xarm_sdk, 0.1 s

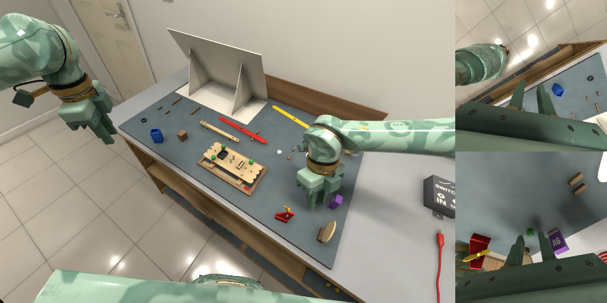R 357 -224 42, -32 -19 -93, 50 -86 0, 29. L 427 338 187, 0 0 -100, 96 26 0, 25. Base. Camera 143 7 513, 62 6 -78, 9 -100 0
right.set_servo_cartesian([357.1, -223.7, 41.9, -180.0, 21.9, 30.2])
right.set_gripper_position(223)
left.set_servo_cartesian([427.0, 338.1, 186.6, 180.0, -0.3, 105.2])
left.set_gripper_position(189)
base.move(0.0, 0.0, 0.0)

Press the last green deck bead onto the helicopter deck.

right.set_servo_cartesian([356.9, -223.5, 30.3, -180.0, 21.8, 30.2])
left.set_servo_cartesian([427.0, 338.2, 186.5, 180.0, -0.3, 105.2])
